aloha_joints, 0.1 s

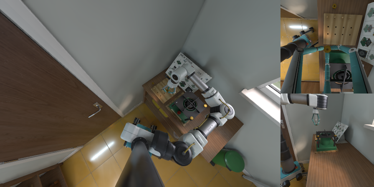R joints 85 36 -79 101 -94 98 -59, 481 -77 253, 0 0 -100, 53 -85 0, 21, tips 0 -19 199, 17 9 199, -10 6 197. Torso joints 437. Base. Camera 35 16 1137, 34 15 -93, 39 -92 0
[1.475, 0.635, -1.384, 1.755, -1.635, 1.707, -1.024, 0.12, 0.000, -0.019, 0.199, 0.017, 0.009, 0.199, -0.010, 0.006, 0.197, 0.437, 0.000, 0.000, 0.000]

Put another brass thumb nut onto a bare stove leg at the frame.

[1.476, 0.762, -1.375, 1.837, -1.611, 1.708, -1.635, 0.04, 0.000, -0.009, 0.196, 0.005, -0.003, 0.194, -0.004, 0.002, 0.195, 0.437, 0.000, 0.000, 0.000]
